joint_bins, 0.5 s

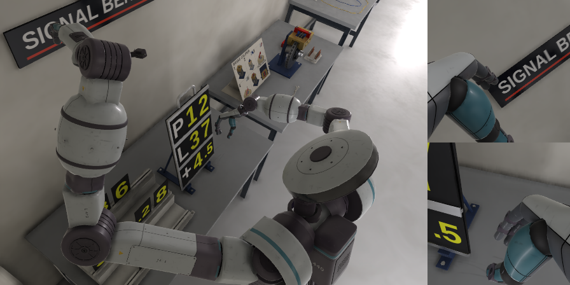R joints 75 63 -73 85 97 -47 9, 718 -371 157, -27 37 -89, 95 22 -20, 47, tips 21 25 153, 30 92 155, 6 92 154. L joints 120 46 -36 94 55 -98 28, 719 338 961, 49 0 -87, -87 0 -49, 119, tips 21 14 152, 30 -130 154, 6 -130 154. Torso joints 509. Camera -5 595 1511, 40 -50 -77, -68 -73 11

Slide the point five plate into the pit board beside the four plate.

118 168 130 160 145 134 117 188 128 114 128 128 141 128 128 143 128 126 128 128 128 128 129 128 255 128 128 128 128 128 128 128 128 128 129
